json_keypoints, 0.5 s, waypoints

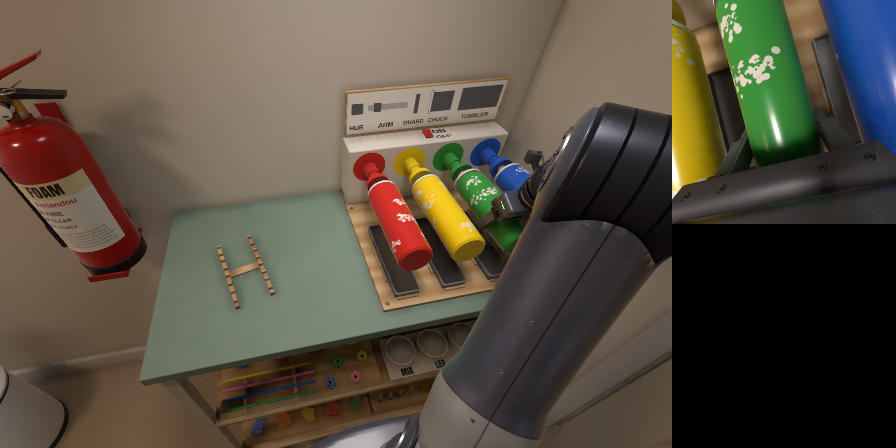R 466 -338 128, 42 -1 -91, 0 -100 1, 72. Base. Head -12 44. Camera 21 135 637, 70 -15 -70, -21 -98 0
{"arm": {"points": [416.5, -337.1, 236.6, 466.5, -291.9, 127.1, 466.4, -384.4, 127.9]}, "base": [0.0, 0.0, 0.000], "head": [-0.210, 0.768]}

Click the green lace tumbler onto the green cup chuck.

{"arm": {"points": [435.8, -337.7, 239.0, 484.5, -296.7, 129.2, 485.2, -379.4, 129.8]}, "base": [-0.3, 0.0, 0.000]}
